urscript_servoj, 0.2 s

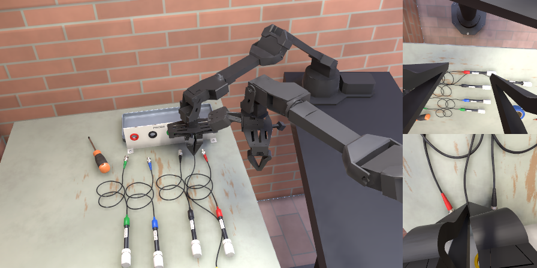R joints 38 53 47 0 78 114, 516 -116 34, 3 1 -100, 97 24 3, 0. L joints 52 21 69 2 90 52, 338 102 213, -3 -1 -100, 0 100 -1, 66. Camera 418 807 868, 6 -77 -64, -100 -5 -3
servoj([0.6628, 0.9281, 0.8242, -0.0083, 1.3598, 1.9953]) # right
rq_move(254) # right
servoj([0.9112, 0.3680, 1.2082, 0.0277, 1.5767, 0.9072]) # left
rq_move(0) # left

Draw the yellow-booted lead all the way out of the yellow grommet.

servoj([0.7074, 0.9281, 0.8243, 0.0164, 1.2760, 2.0197]) # right
rq_move(255) # right
